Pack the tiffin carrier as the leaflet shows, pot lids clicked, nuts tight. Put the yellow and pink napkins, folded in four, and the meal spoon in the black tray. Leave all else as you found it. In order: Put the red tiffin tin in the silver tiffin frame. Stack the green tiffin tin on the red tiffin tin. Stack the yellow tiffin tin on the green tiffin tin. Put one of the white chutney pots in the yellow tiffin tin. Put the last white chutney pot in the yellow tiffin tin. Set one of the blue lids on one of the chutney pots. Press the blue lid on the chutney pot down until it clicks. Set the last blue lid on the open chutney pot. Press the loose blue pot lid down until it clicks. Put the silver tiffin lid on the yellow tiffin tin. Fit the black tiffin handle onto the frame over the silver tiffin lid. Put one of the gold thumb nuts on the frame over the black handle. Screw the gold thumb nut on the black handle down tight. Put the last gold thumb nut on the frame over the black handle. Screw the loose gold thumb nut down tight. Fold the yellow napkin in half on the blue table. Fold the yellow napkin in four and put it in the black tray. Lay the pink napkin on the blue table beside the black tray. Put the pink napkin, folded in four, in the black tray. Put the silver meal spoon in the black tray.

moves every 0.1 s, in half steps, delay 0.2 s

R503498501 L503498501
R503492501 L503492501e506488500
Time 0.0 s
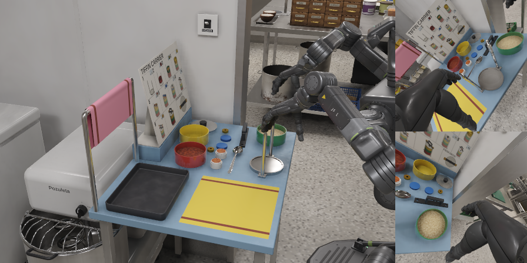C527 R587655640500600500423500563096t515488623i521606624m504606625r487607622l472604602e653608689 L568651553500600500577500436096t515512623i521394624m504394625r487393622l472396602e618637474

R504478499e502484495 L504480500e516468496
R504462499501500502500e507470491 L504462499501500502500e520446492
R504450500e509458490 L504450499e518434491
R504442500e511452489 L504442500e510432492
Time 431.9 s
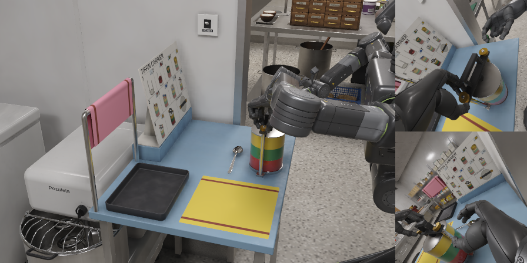C527 R578661621460521411409500541040t515520624i524575625m506574625r490541566l479539559e681617683 L554654569500600500548500412028t515477624i524433626m506435625r490457556l478459551e555596469

L499498496500498500500i500500499m500499500r500502506
L499500496500472500500t500498500r500501505l500500502
L500500496500438500500m500501500
L501500497500410500500e494460571
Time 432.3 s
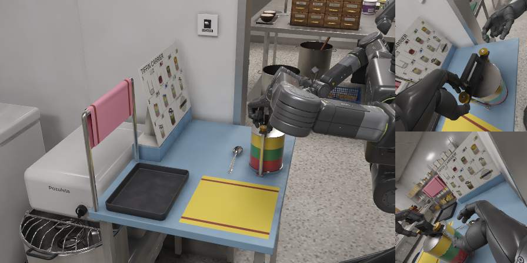C527 R578661621460521411409500541040t515520624i524575625m506574625r490541566l479539559e681617683 L554654569500600500550500413030t515476624i524431625m506431625r490460562l478460556e554595470

L499498498500394500500r500500501l500500502
L497496499498386501500r500500501
L497498499498384501500e501472620
L499498496498392501500
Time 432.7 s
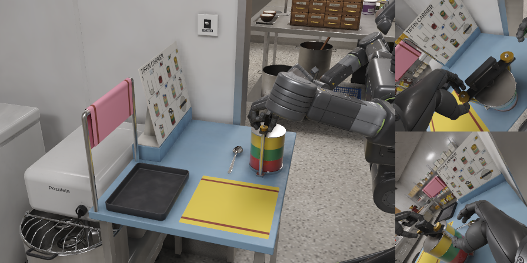C527 R578661621460521411409500541040t515520624i524575625m506574625r490541566l479539559e681617683 L554654569501600501593500462029t515476624i524431625m506431625r490460565l478460558e553588488

L500498494498404501500e509488587
L500500496500434500500l501501501
L501500497500470500500
hold
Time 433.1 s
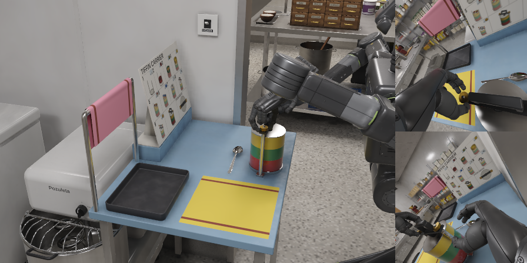C527 R578661622460521411409500541040t515520624i524575625m506574625r490541566l479539559e681617683 L554654569500600500594500534030t515476624i524431625m506431625r490460566l478460559e554585505

Lt500499500m500501500
Lt500495500i500504500m500505500
hold
L499498498t500499500i500504500m500505500
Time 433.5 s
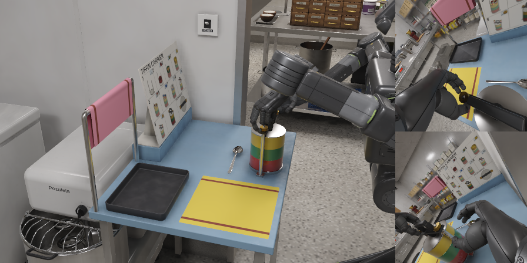C527 R578661621460521411409500541040t515520624i524575625m506574625r490541566l479539559e681617683 L554654569500600500592500540029t515475624i524431625m506432625r490460566l479461560e554585506

Lt500501500i500504501m500505500
Li500504501m500505500
Li500505500m500501500
Lt500495499i499503499m500502499
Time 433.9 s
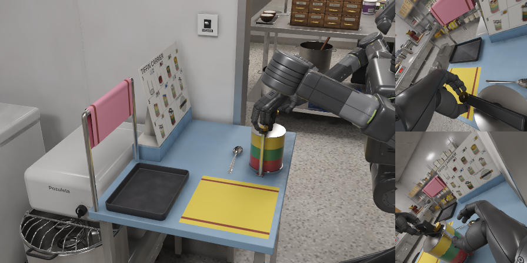C527 R578661622460521411409500541040t515520624i524575625m506574625r490541566l479539559e681617683 L554654569500600500592500540023t515475625i524436626m506438626r490460566l479461560e554585506

Lt501488497i499504498m500504498r500500498l500500499
Lt501484496i499506498m500506497r500500497l501500497
Lt501486497
L499498498500516500500i499507498r500500497l501500497
L499498498500542500500m500506498r500500497l500500497
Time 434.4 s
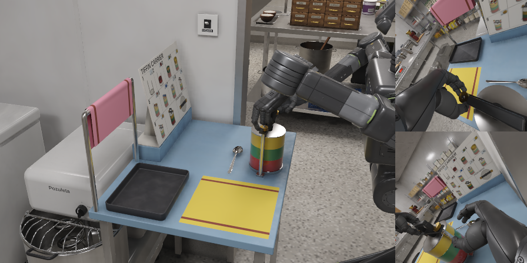C527 R578661621460521411409500541040t515520624i524575625m506574625r490541566l479539559e681617683 L554654569500600500592500540020t515473624i524437626m506439625r490460564l479461557e554585506

L499498498500568500500
L499498498500586500500r500500497l500500498e495506424
L500498500500594500500l500499498
L500498500502596499500t501485496i498508497m500507497r500499497e500524408
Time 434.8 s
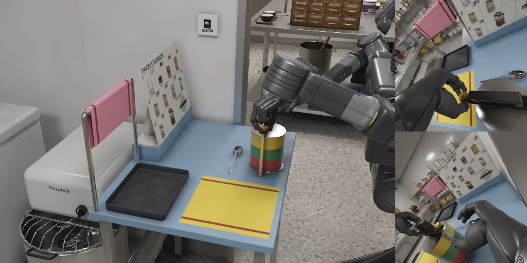C527 R578661621460521411409500541040t515520624i524575625m506574625r490541566l479539559e681617683 L554654569500600500600500498020t515473625i524437626m506439625r490460560l479461554e553586495

L502500499502596499500t501484495i498509497l500499498
L502498499500594500500t501487497i499507498m500506498r500499498e506530412
L502498499500586500500i499508498l500499499
L502498499502572499500t501485496i498509497m499508497r499499499l500499499
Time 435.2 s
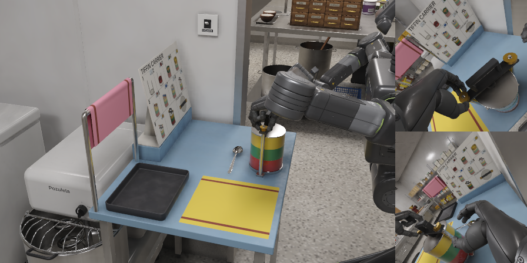C527 R578661621460521411409500541040t515520624i524575625m506574625r490541566l479539559e681617683 L554654569500600499576499435019t515472624i524437626m506439626r490459558l479460552e554592477

L502498499503546501500t501483495i498510497m499509496
Lt501485496i498509497m500508496r499499499l500499499
L501498497500504500500t500488497i499507498m500506498r500499499
Lr500498499
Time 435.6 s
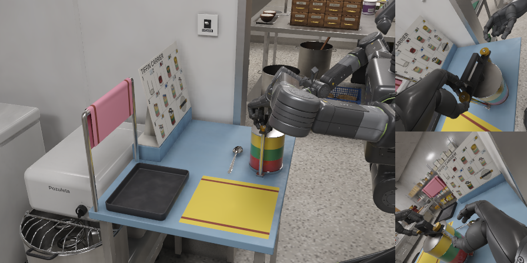C527 R578661621460521411409500541040t515520624i524575625m506574625r490541566l479539559e681617683 L554654569500600500548501412019t515472624i524437626m506440625r490458557l478459551e554596470

hold
Lm500506497
hold
L503498497
hold
Lt501487496m500507497
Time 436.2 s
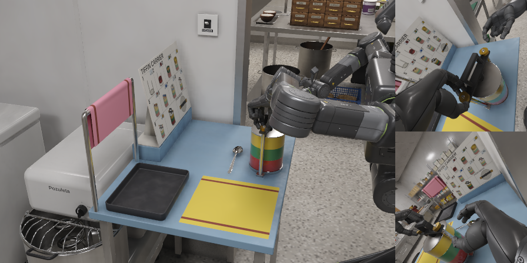C527 R578661621460521411409500541040t515520624i524575625m506574625r490541566l479539559e681617683 L554654569500600500548500412019t515472624i524437626m506439625r490457556l478458550e554596469

Lt501485496i498509497m500508497
Lt501484495
Lt501483495i498510497m500509496
Lt501488497i499507498m500506497
Lt500497499i500502499m500502499
Lt500501500i500499500m500499500
Lt500502500i500499500m500499500
Lt500502500i500498500m500498500
Lt500502500i500498500m500498500
Lt500503500i500496500m500496500
Lt500501500m500496500
hold
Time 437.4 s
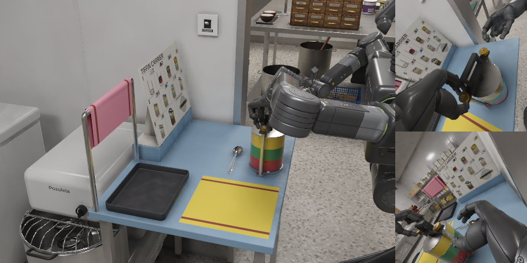C527 R578661621460521411409500541040t515520624i524575625m506574625r490541566l479539559e681617683 L554654569500600500548500412026t515475624i525434626m506435626r490457556l478458550e555596469

L499500498m500497500r500502502l500501502
L499500498500492500500i499500500m500499500r500501504l500501503
L499500496499458498500r500502507l501502506
L499498496500420500500r500500505l501501503
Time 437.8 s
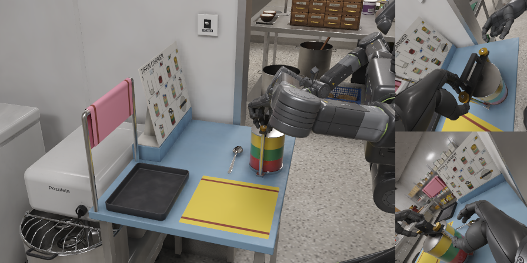C527 R578661621460521411409500541040t515520624i524575625m506574625r490541566l479539559e681617683 L555654569500600500549500413030t515476624i525431626m506431626r490458557l478459551e554596470

L499498498500398500500r500500502
L500498500500388500500r500500502l500500502
L499498498498384501500e497466617
L499498496498386501500r500500502
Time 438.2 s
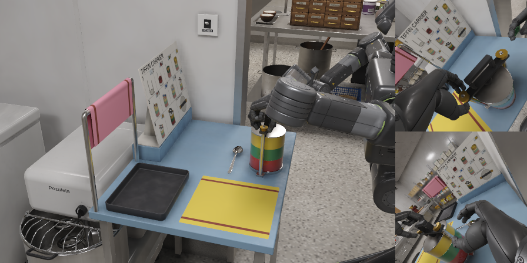C527 R578661621460521411409500541040t515520624i524575625m506574625r490541566l479539559e681617683 L555654569501600500588499453030t515476624i524431626m506431626r490458562l478460555e552591485

L499498496498398501500r500500502l500500502e512474599
L500498496498418501500
L500498496498454501500r500501501
L500500496500484500500r500501501
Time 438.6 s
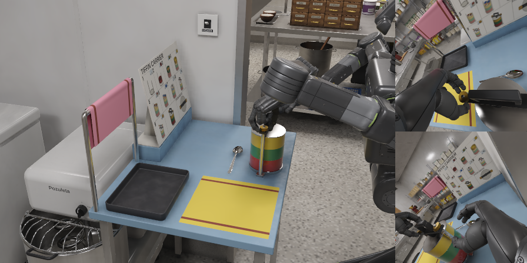C527 R578661622460521411409500541040t515520624i524575625m506574625r490541566l479539559e681617683 L554654569501600501596499527030t515476624i524431626m506431626r490459565l478460558e554586504

Ll501501501
L501498497500500500500t500497500i500505499m501504499
Lt500495500i500507499m501506499
L500498500i500506500
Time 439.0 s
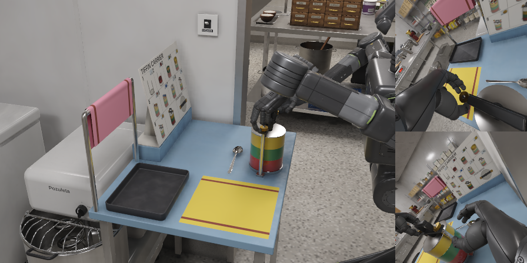C527 R578661621460521411409500541040t515520624i524575625m506574625r490541566l479539559e681617683 L554654568500600501592500540030t515476624i524431626m506431626r490460566l478461559e554586506

Lt500501500i500499500m500505500
Lt501499500i500501500m499500500
Lt501492498i499504499m499502499r500500499l500500499
Lt502486497i499507498m500504498r500500497l501500497
Lt501491498i499504499m500503499
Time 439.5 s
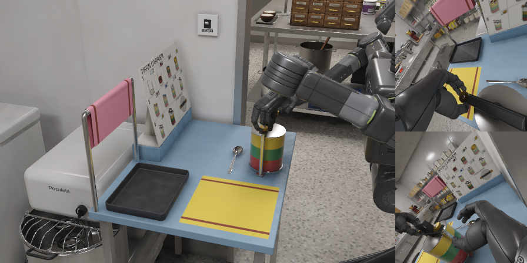C527 R578661621460521411409500541040t515520624i524575625m506574625r490541566l479539559e681617683 L554654569500600500592500540023t515474624i524436626m506437625r490460566l479461560e554586506

L499500498500506500500t501491498i499504499r500500497l501499497
L499500498500528500500t501490498i499505499m500503499r500500497l501500497e501492480
L499500498500556500500t501488497i499506498m500504498
L499500498500578500500r500500497l500500498
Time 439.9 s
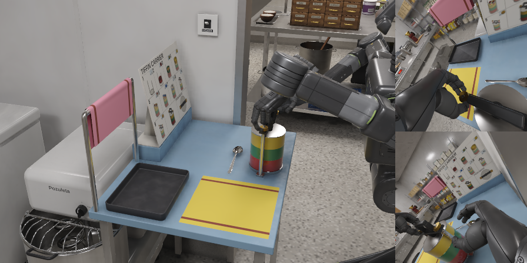C527 R578661622460521411409500541040t515520624i524575625m506574625r490541566l479539559e681617683 L554654569500600500595500532021t515472624i523436625m506437625r490460562l479461556e554586504

L499498498500590500500t501488497i499507498m500505498r500500497l500500498
L499498498502594499500m500505499l500500498e498520410
L500498500502596499500r500499497l500499498
L502498499500594500500t501486496i499508498
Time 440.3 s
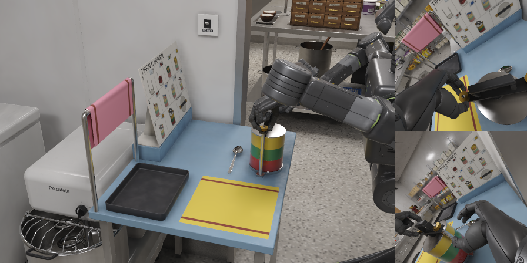C527 R578661621460521411409500541040t515520624i524575625m506574625r490541566l479539559e681617683 L554654569501600500596499472020t515472624i524436625m506438625r490460559l479461553e553588488

L502500499500592500500m500506498e507532422
L503500501502578499500t500488497m500505498r499499499l500499499
L502498499503562501500t501486496m500506497
L502498499503534501500t501484496i499509498m500507497r500498499l500499499
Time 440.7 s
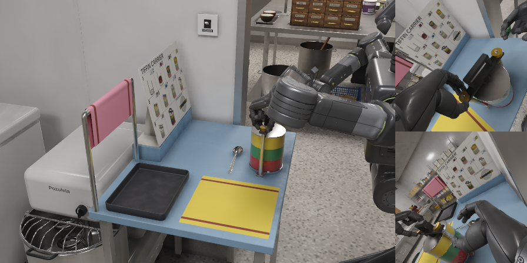C527 R578661621460521411409500541040t515520624i524575625m506574625r490541566l479539559e681617683 L554654569500600500560499420020t515471624i524436625m506437625r490459557l479460552e554594472

Lt502486497i499508498
Lt501489497i499507498m500505498
Lt502487496m500506498
Lt502484495i498508497
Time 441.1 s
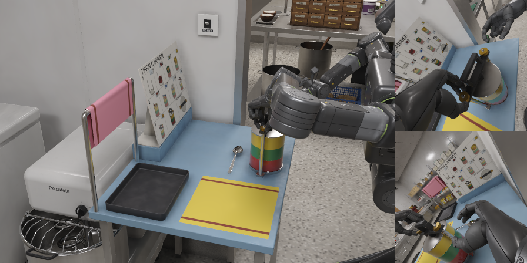C527 R578661621460521411409500541040t515520624i524575625m506574625r490541566l479539559e681617683 L554654569500600501548501412020t514472624i524437625m506438625r490457556l478459551e555596469

R497502493 Lt503483495m500507497
R493508483498500501500
R487514473496500501500 Li499509497
R483518464494498502500
R481520458
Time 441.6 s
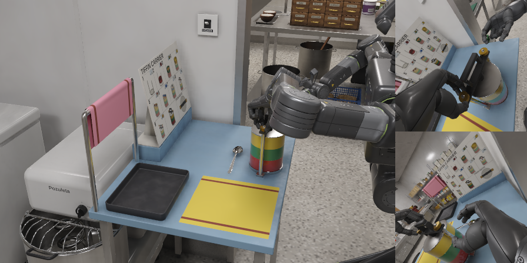C527 R576663618460519410409500541040t515520624i524575625m506574625r490541566l479539559e680622683 L554654569500600501548501412020t514472624i524437625m506438625r490457556l478459551e555596469

R480520456496500501500
R484516461496500501500
R487512468e493558488
R490506476499500503500
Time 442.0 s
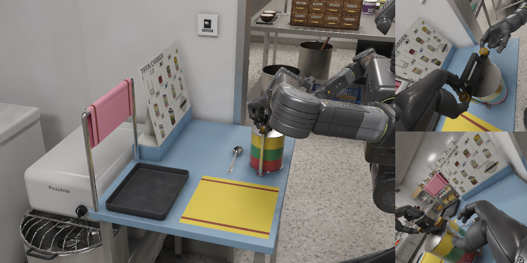C527 R572667610461516409408501540040t515520624i524575625m506574625r490541566l479539559e676637681 L554654569500600501548501412019t514472624i524437625m506438625r490457556l478459551e555596469

R493506477
R491504478
R492502480500500500500
R494502485
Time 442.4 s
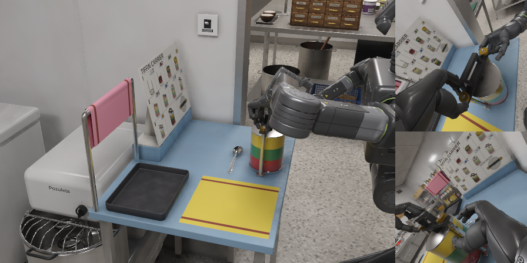C527 R570668605460515409408500540040t515520624i524575625m506574625r490541566l479539559e674645680 L554654569500600501548501412019t514472624i524437625m506438625r490457556l478459551e555596469

R497502488498500501500
R499500492
hold
hold
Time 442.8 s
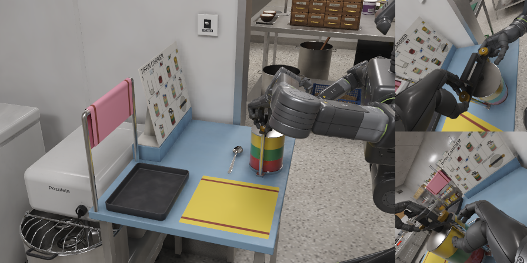C527 R569669602461514409408500540040t515520624i524575625m506574625r490541566l479539559e672647679 L554654569500600501548501412019t514472624i524437625m506438625r490457556l478459551e555596469

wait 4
R501498502
hold
hold
R501498497
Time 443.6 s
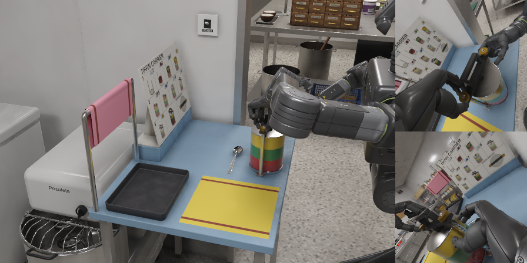C527 R569669603461514409408500540040t515520624i524575625m506574625r490541566l479539559e672647679 L554654569500600501548500412019t514472624i524437625m506438625r490457556l478459551e555596469

Lt504483495
Rt500503500i500496500m500497500
Rt500505500i500495500m500495500
Ri500495500
Rt500504500i500495500m500495500
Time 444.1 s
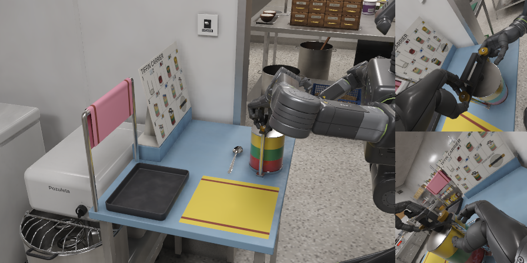C527 R569669603461514409408500540035t515522624i524572625m506572625r490541566l479539559e672647679 L554654569500600501548500412019t514471624i524437625m506438625r490457556l478459551e555596469

Rt500504500i500495500m500495500
Rt500504500i500495500m500495500
Rt500504500i500495500m500495500
Rt500504500i500495500m500495500
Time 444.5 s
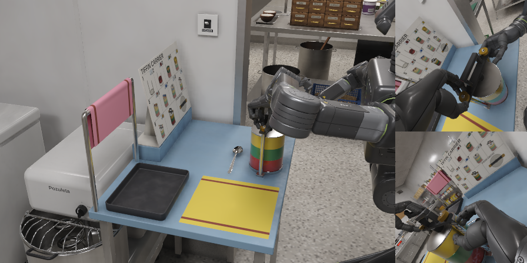C527 R569669603461514409408500540024t515527624i524566625m506566625r490541566l479539559e672647679 L554654569500600501548500412019t514471624i524437625m506438625r490457556l478459551e555596469

Rt500504500i500495500m500495500
Rt500504500i500494500m500495500
Rt500504500i500494500m500495500
Rt500504500i500494500m500495500
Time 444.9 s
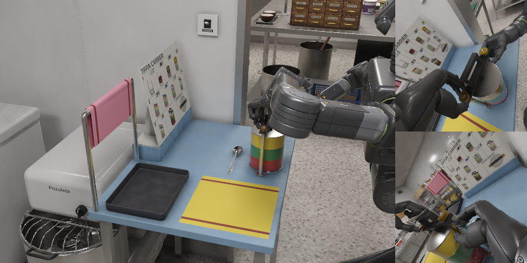C527 R569669603461514409408500540013t515532624i524559626m506560625r490541566l479539559e672647679 L554654569500600501548500412019t514471624i524437625m506438625r490457556l478459551e555596469

Rt500505500i499499500m500500499
Rt500504499i499496499m500497499
Rt501512496i498493497m499493497r500500498l500500498
Rt502519492i498489495m499489495r500500497
Rt502520492i497488495m499489494l501500497
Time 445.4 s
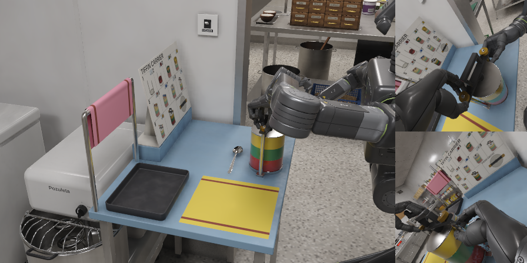C527 R569669603460514409408500540008t515535624i524556626m506558626r490541566l479539559e672647679 L554654569500600501548500412019t514472624i524437625m506438625r490457556l478459551e555596469

Rt502520492m499488494r500500497
Rm499489495r500500497l501501498
Rl500500498
Rr500500497l500500498
Lt504484496
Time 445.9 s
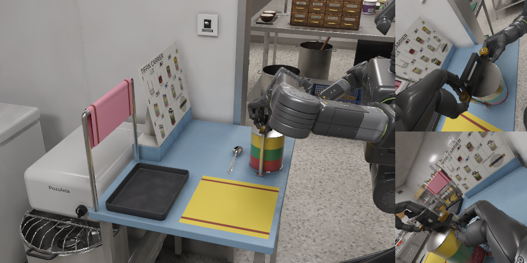C527 R569669602461514409408500540005t515536624i523556625m506557625r490540561l479540555e672647679 L554654569500600501548501412019t515471624i524437625m506438625r490457556l478459551e555596469

Rr500501497l500501498 Lt502492498i499504499m500503499
Lt500501500i500499500m500499500
hold
Rr500501498l500501498 Lt500502500i500499500m500499500
Lt500502500i500498500m500498500
Lt500502500i500497500m500497500
Rr499501499 Li500498500
hold
L502498499500496500500m500498500r500502503l501502502
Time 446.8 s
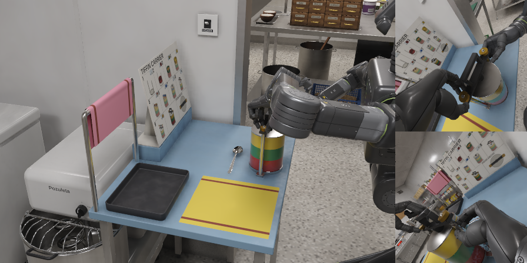C527 R569669602460514409408500540006t515536624i523556625m506557625r490542556l478541551e672647679 L554654569500600501548501412027t514475624i525432625m506434625r490457556l478459551e555596469

L502500499500488500500t501500500i499499500r500502506l500502505
L502500499498468501500r500501504l500501504e497482520
L499500498498442501500r500501503l500501506
L500498500500418500500r500500502
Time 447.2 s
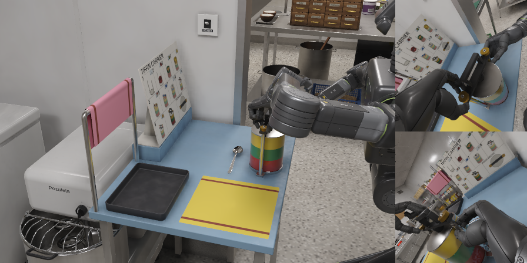C527 R569669602460514409408500540005t515536624i523556625m506557625r490543556l478542551e672647679 L554654569500600500557500418029t515475624i524432625m506432625r490459561l478460555e554595471

L500498500500398500500l501500504e492466592
Rt501519493 L500496500500388500500r500500502e496462609
L499498498498386501500r500500502
L501498497498394501500e506482605
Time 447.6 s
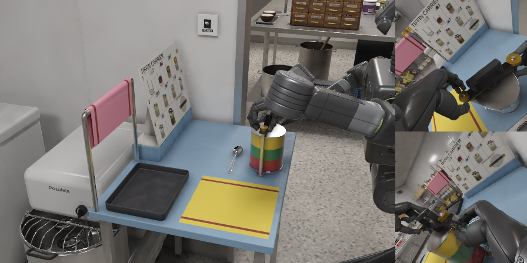C527 R569669602460514409408500540006t515536624i523556625m506557625r490543556l478542551e672647679 L554654569501600501596499473029t515475624i524431625m506432625r490459563l479461559e553588488

L503498497498406501500r500500502
L503498497498434501500
L501500497500470500500
hold
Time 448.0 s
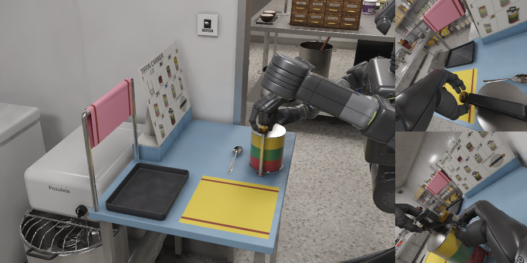C527 R569669603461513409408500540006t514536624i523556625m506557625r490543556l478542551e672647679 L554654569500600500593500537029t515476624i524431625m506432625r491459565l479461560e554586506

L501498497
Li500505500m500504500
hold
Li500505500m500504500
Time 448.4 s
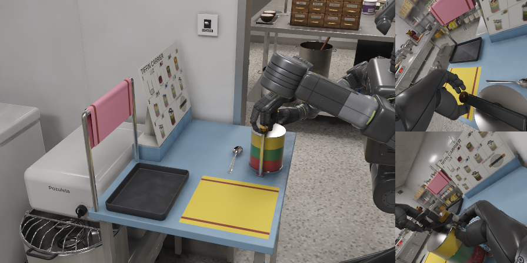C527 R569669602461513409408500540006t514536624i523556625m506557625r490543556l478542551e672647679 L554654568500600500592500540029t515476624i524432625m506432625r491459565l479461560e554587506

Li500505500m500504500
Li500503500m500504500
Li500500499m500504500
Lt500499500i500502499m500499500
Lt500492499i499506499m500502499l500500499
Lt501487497i499508498m500505497r499500497l500500497
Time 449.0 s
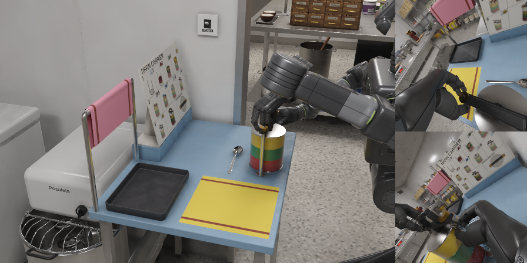C527 R569669602461513409408500540006t514536624i523556625m506557625r490543556l478542551e672647679 L554654568500600500592500540023t515475624i524437625m506437625r491459565l479461560e554587506

Lt501491498i499506499m500504498
L501498497500516500500t501490497i499507498m500505498r500500497
L499498498500542500500t501489497r500500497l501499498e499492466
L500498500500568500500l501499498
L502498499500584500500r500500497l501499498
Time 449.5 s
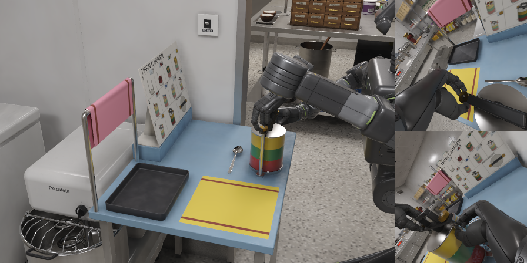C527 R569669603461513409408500540006t514536624i523556625m506557625r490543556l478542551e672647679 L554654569500600500596500527021t516474624i524438626m506439624r490460562l479460556e554586503

L502498499500592500500r500499497l500500498
L502498499500596500500e499520401
L504498499502596499500t500488497i498508498r500499497l500500498
L504498499502596499500t500486497m499506498l500499498
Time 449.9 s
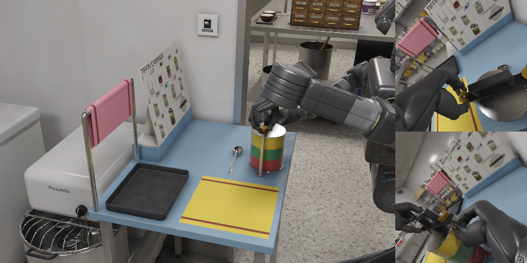C527 R569669602461514409408500540006t514536624i523556625m506557625r490543556l478542551e672647679 L554654569500600500593500464020t516474624i524438626m506439625r490459559l479460554e553589486

L504498499502586499500t500485496i498510497m499507497r500499498
L504498499500570500500l500499499e508522449
L504498500502546499500i499512496r499499499
L506498500502522499500i499512496m500505498r499499499
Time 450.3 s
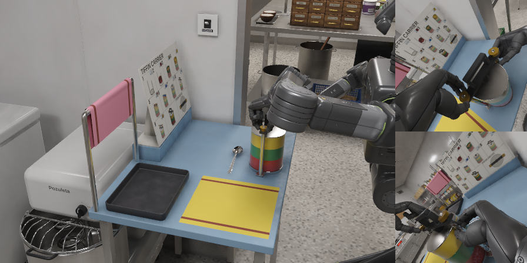C527 R569669602460514409408500540005t514536624i523555625m506557625r490543556l478542551e672647679 L554654569500600500556500417020t517473624i523436626m506440624r490458556l478459552e554595471

Lt498485496m500502499l500500499
hold
hold
Rt500520493m500489495 L507498501t499490498i500509498m500501500
